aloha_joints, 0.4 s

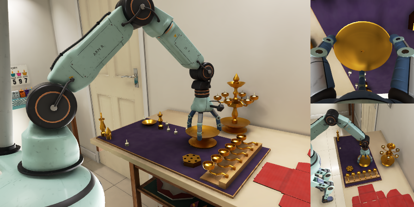R joints 22 34 92 4 45 -160, 486 -206 70, 1 -2 -100, -72 70 -2, 135, tips 0 -74 148, 66 38 147, -66 37 147. Torso joints 245. Base. Camera -299 -571 418, 76 60 -25, 60 -79 -6
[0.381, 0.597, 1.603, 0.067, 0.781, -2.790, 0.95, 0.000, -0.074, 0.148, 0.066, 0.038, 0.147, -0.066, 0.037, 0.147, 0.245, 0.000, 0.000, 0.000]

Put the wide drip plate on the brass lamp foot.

[0.381, 0.608, 1.606, 0.068, 0.767, -2.792, 0.85, 0.000, -0.044, 0.150, 0.023, 0.015, 0.148, -0.022, 0.013, 0.148, 0.245, 0.000, 0.000, 0.000]
